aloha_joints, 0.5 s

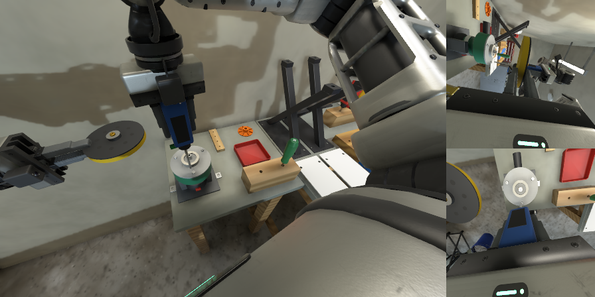R joints 113 31 -90 111 -67 93 -95, 358 -80 304, 0 0 -100, -8 -100 0, 42. L joints 94 54 -119 91 17 62 -30, 445 109 261, -8 -100 0, 0 0 100, 13. Torso joints 469. Base. Head -30 48. Camera 108 -40 501, 58 -33 -74, -50 -87 0
[1.645, 0.938, -2.084, 1.585, 0.300, 1.083, -0.516, 0.12, 1.977, 0.549, -1.579, 1.945, -1.172, 1.629, -1.653, 0.38, 0.469, 0.000, 0.000, 0.000, -0.522, 0.836]

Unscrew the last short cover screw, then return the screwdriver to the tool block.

[1.641, 0.938, -2.083, 1.586, 0.302, 1.083, -0.521, 0.00, 1.940, 0.399, -1.620, 1.618, -1.226, 1.646, -1.834, 0.29, 0.470, 0.000, 0.000, 0.000, -0.522, 0.836]
